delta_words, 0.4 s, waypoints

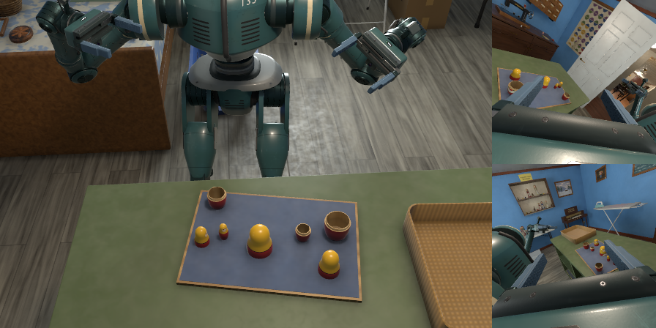R -303 563 1021, 89 7 -45, -45 2 -89, 110. L 236 617 959, -75 7 -66, -63 -40 67, 110. Base. Camera 1703, -2 69 73, 100 2 0

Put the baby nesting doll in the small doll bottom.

R right 0 L right 0 B535441524
